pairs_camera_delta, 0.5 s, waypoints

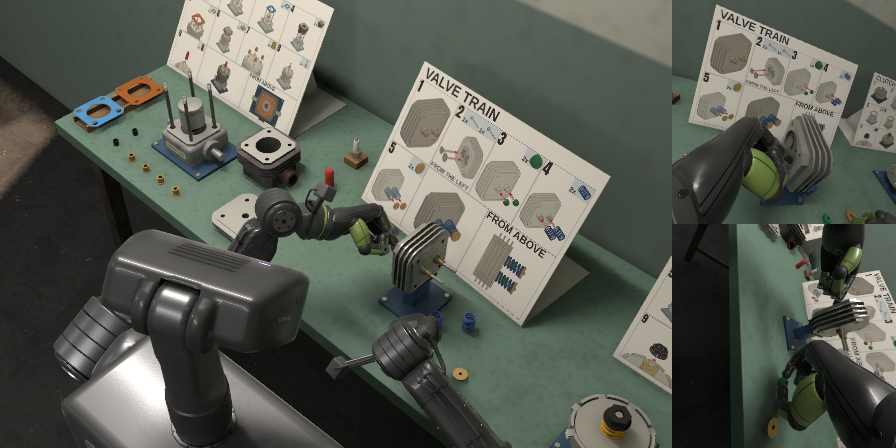R 133 229 1319, 34 64 69, -8 -71 70, 3, tips 17 33 106, 18 59 108, 7 44 68, -10 41 60, -22 41 54. L 106 51 1373, 70 71 9, -52 60 -60, 0, tips 21 -44 80, 17 -47 124, 6 -44 74, -10 -40 66, -22 -39 60. Base. Camera 1127, 0 -70 -71

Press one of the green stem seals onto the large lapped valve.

R: position x=+6 y=-17 z=-9 rotation rx=-3.3 ry=-2.1 rz=+17.5 grip=-3 thumb thumb_x=+0 thumb_y=+1 thumb_z=-1 index index_x=+1 index_y=-4 index_z=-2 middle middle_x=+0 middle_y=+0 middle_z=+0 ring ring_x=+0 ring_y=+0 ring_z=+0 little little_x=+1 little_y=+0 little_z=-1 | L: position x=+0 y=+0 z=+0 thumb thumb_x=+0 thumb_y=+0 thumb_z=+0 index index_x=-1 index_y=-5 index_z=+2 middle middle_x=+0 middle_y=+0 middle_z=+0 ring ring_x=+0 ring_y=+0 ring_z=+0 little little_x=+0 little_y=+0 little_z=+1 | base forward=+0 left=+0 turn_left=+0.0
